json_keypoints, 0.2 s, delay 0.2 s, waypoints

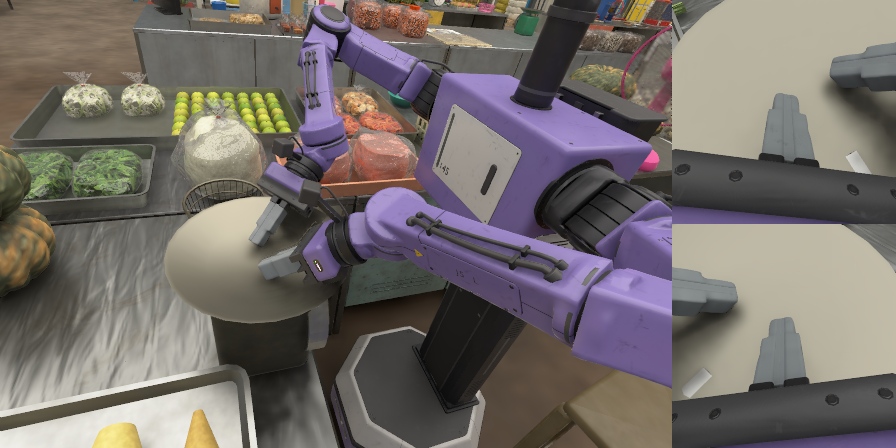R 510 21 993, 63 50 -60, 71 -68 18, 0. L 502 93 993, 71 -36 -61, -56 -81 -17, 0. Camera 559 476 1392, -29 -73 -62, -95 29 11
{"right": {"points": [434.5, -39.0, 1064.7, 502.6, 27.5, 991.0, 516.8, 13.8, 994.5]}, "left": {"points": [417.1, 136.5, 1065.7, 496.3, 85.2, 991.0, 507.6, 101.3, 994.5]}}

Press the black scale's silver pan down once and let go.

{"right": {"points": [441.0, -38.3, 1039.8, 507.7, 26.7, 963.4, 521.8, 13.0, 966.7]}, "left": {"points": [423.5, 137.9, 1041.4, 501.0, 87.2, 964.5, 512.2, 103.4, 967.6]}}
